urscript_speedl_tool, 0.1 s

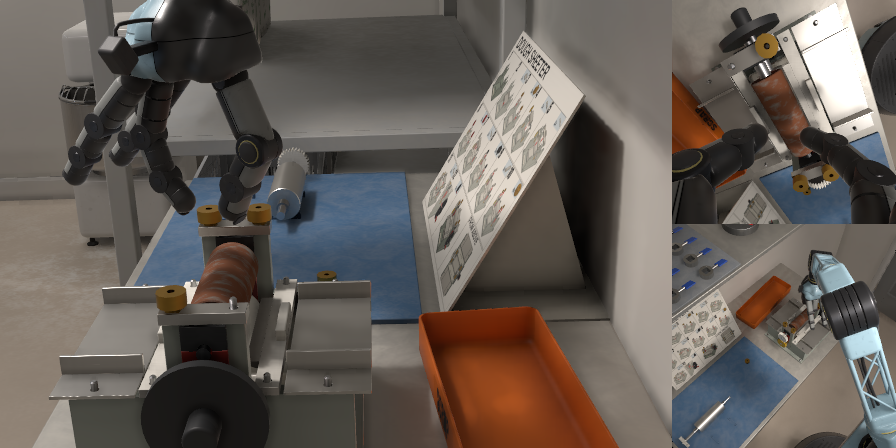R -123 262 798, 1 100 1, -85 0 52, 31, tips 0 -28 176, 30 124 157, 0 26 178, -30 125 157. Camera 503, -1 35 94, 100 4 0

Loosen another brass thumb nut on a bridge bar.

speedl(in_tool([0.199, -0.075, 0.005, -0.02, 0.03, 0.92]), a=5)
rq_move(203)
set_thumb([0.000, 0.000, 0.000])
set_index([0.000, 0.000, 0.000])
set_middle([0.000, 0.000, 0.000])
set_ring([0.000, 0.000, 0.000])
